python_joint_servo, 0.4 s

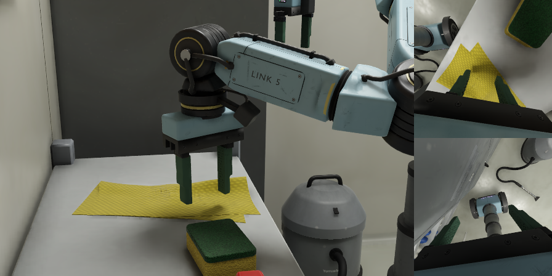R joints 88 13 -78 105 -89 102 -87, 357 12 1133, 0 0 -100, 0 -100 0, 110. L joints -45 51 56 113 68 -104 149, 181 583 995, -1 -2 -100, 35 94 -2, 56. Torso joints 390. Camera -294 1190 1314, 59 -76 -29, -79 -61 -1
right.servo_j([1.528, 0.219, -1.363, 1.841, -1.557, 1.774, -1.523])
right.gripper.move(0.110)
left.servo_j([-0.794, 0.889, 0.986, 1.970, 1.181, -1.811, 2.601])
left.gripper.move(0.056)
torso.move(0.390)

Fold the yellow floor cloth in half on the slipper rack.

left.servo_j([-0.787, 0.796, 1.002, 2.018, 1.136, -1.840, 2.814])
